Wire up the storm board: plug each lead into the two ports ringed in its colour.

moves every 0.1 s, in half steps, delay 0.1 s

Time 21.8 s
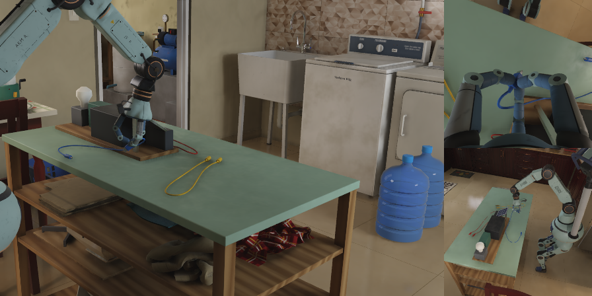C516 R432614660475596492454496589007t500486633i506504630m490508632e395499624

R571494501512566487500i501500500m501495498
R573494510513564488500
R574498520515564490500
R572500530516564491500
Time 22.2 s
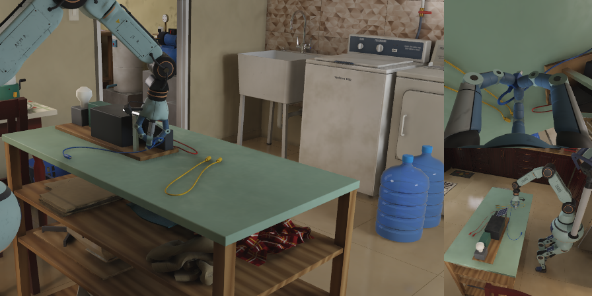C516 R448613662484598512502489599008t500485633i507504630m490508633e398498619

R573502540519564494500t500504497m502495497
R568504549520562496500i499500499
R566508559521564497500
R563510565523562499500t500505497i499499499m503494496
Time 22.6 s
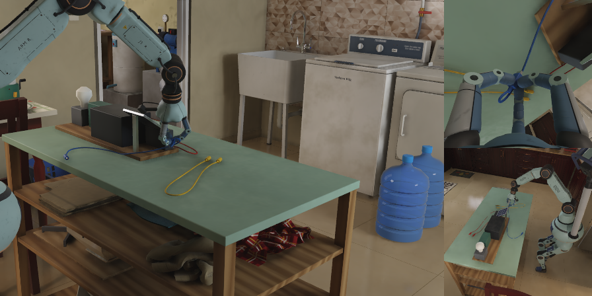C516 R462614670496596527542477588008t500485633i507504630m490508632e403502618

R558514572525562502500i499499499m504494496
R553518576525562504500
R550520581528562507500
R544522583529558509500
